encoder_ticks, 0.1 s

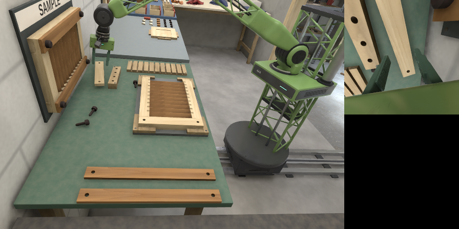R joints 13 59 61 1 51 84, 1107 -243 58, 16 -2 -99, 98 -13 16, 56. Torso joints 608. Base. Camera 1212 856 564, -36 -71 -60, -92 38 11
2199,2718,2741,2058,2629,3002,56,608,0,0,2048

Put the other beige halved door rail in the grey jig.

2199,2721,2740,2058,2628,3002,56,608,0,0,2048
